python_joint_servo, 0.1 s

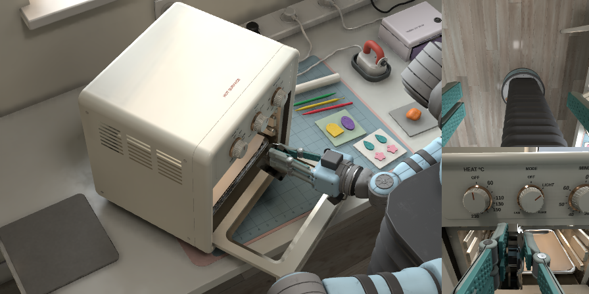R joints -45 1 125 -85 -62 98, 186 -418 1011, 45 -88 -15, -89 -46 -2, 18. L joints 105 -14 3 4 -108 14, 536 85 1255, 0 0 -100, 0 -100 0, 120. Torso joints 472. Camera 809 365 2195, -34 -56 -76, -86 51 1
right.servo_j([-0.791, 0.016, 2.185, -1.485, -1.087, 1.710])
right.gripper.move(0.018)
left.servo_j([1.833, -0.240, 0.047, 0.065, -1.877, 0.252])
left.gripper.move(0.120)
torso.move(0.472)

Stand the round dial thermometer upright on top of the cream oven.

right.servo_j([-0.873, -0.033, 2.312, -1.647, -1.045, 1.717])
right.gripper.move(0.000)
left.servo_j([1.825, -0.241, 0.065, 0.063, -1.885, 0.253])
